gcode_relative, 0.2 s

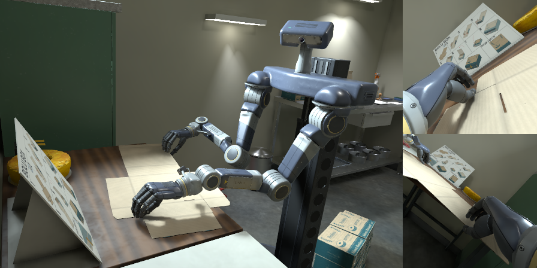R 456 -326 835, 58 19 -79, 75 25 61, 19, tips 15 29 125, 21 63 125, 4 64 125, -12 65 122, -28 66 109. L 743 150 840, 62 0 -78, -78 0 -62, 8, tips 15 -36 124, 21 -59 125, 4 -60 125, -12 -60 122, -28 -62 109. Base. Camera 993 968 1358, -45 -84 -29, -89 45 8

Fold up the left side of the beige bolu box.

T1 G91 G1 X3.7 Y-19.5 Z-0.1 A0.0 B0.0 C0.0 S18.6
T2 G91 G1 X-25.6 Y-2.7 Z0.3 A0.0 B-0.1 C1.4 S19.1
T2 M100 (thumb) 0.1 1.1 0.6
